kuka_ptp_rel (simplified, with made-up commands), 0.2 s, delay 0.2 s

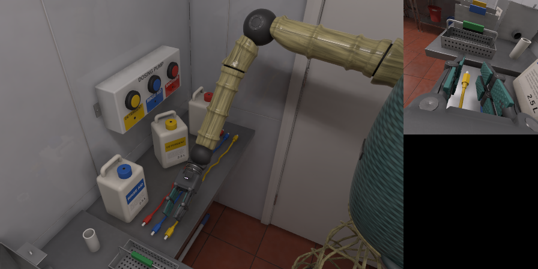R joints 98 9 32 95 -104 36 -165, 664 186 78, -3 93 -38, 100 1 -6, 34. Torso joints 718. Camera 292 674 898, 37 -69 -63, -88 -48 0

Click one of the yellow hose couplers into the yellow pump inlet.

; hold
